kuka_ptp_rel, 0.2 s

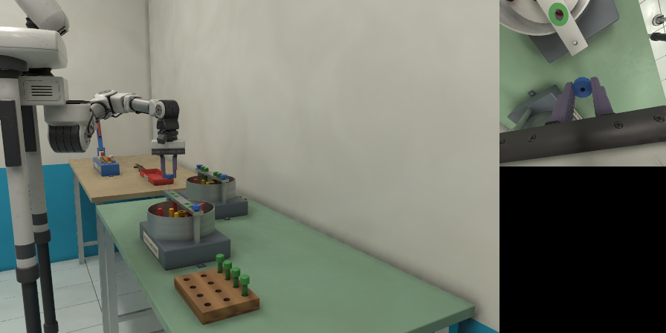R joints -74 104 80 139 73 85 -145, 546 11 1021, 0 0 -100, -98 18 0, 25. Torso joints 687. Base. Camera 322 -1365 1290, 35 92 -17, 94 -35 1

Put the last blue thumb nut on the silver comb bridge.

PTP_REL {A1 5.73, A2 1.86, A3 0.67, A4 0.69, A5 -0.95, A6 -1.99, A7 -9.21}
GRIP(15.8)
